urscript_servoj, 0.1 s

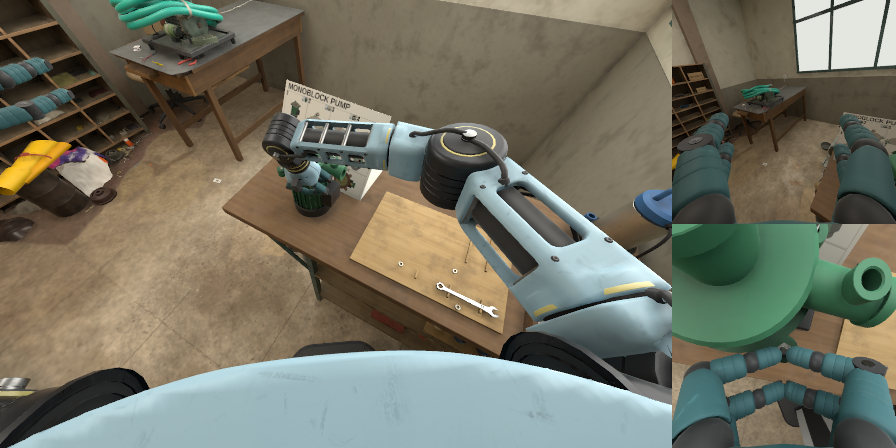R joints 86 -3 -99 62 -107 83 -3, 552 30 189, 26 -17 -95, -34 -94 7, 3, tips 19 -9 109, 19 10 110, -19 6 107, -19 -6 107. L joints -7 48 47 137 -128 60 -83, 477 426 527, 100 4 -7, 3 -99 -14, 112, tips 19 66 131, 19 -66 131, -19 -66 131, -19 66 131. Torso joints 768. Base. Camera 122 -2 674, 53 -4 -84, -8 -100 0
servoj([1.4959, -0.0519, -1.7266, 1.0750, -1.8754, 1.4505, -0.0566]) # right
rq_move(248) # right
set_thumb([0.019, -0.009, 0.109]) # right
set_index([0.019, 0.010, 0.110]) # right
set_middle([-0.019, 0.006, 0.107]) # right
set_ring([-0.019, -0.006, 0.107]) # right
servoj([-0.1268, 0.8317, 0.8221, 2.3931, -2.2304, 1.0441, -1.4441]) # left
rq_move(0) # left
set_thumb([0.019, 0.066, 0.131]) # left
set_index([0.019, -0.066, 0.131]) # left
set_middle([-0.019, -0.066, 0.131]) # left
set_ring([-0.019, 0.066, 0.131]) # left
set_torso([0.768])
set_base([0.000, 0.000, 0.0000])

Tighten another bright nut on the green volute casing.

servoj([1.5115, -0.0254, -1.7483, 1.1146, -1.8569, 1.4357, -0.3519]) # right
rq_move(233) # right
set_thumb([0.019, -0.012, 0.108]) # right
set_index([0.019, 0.014, 0.111]) # right
set_middle([-0.019, 0.008, 0.106]) # right
set_ring([-0.019, -0.008, 0.106]) # right
set_base([0.000, 0.000, 0.0004])
